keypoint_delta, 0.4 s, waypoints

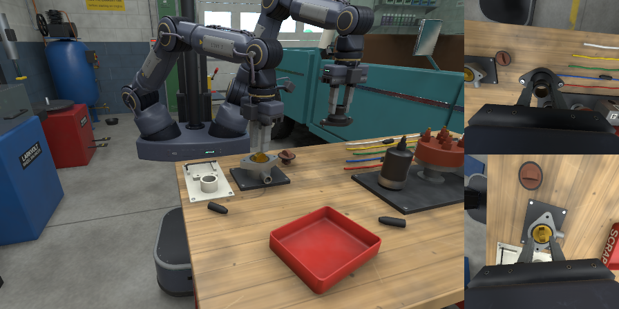R 71 247 608, 0 100 0, 59 0 -80, 30. L 307 175 706, 0 100 0, 96 0 27, 34. Base. Camera 1187, 0 41 91, 100 0 0

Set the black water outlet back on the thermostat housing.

R436461498463500521535501479 L407505460489500498508500502 B500500500
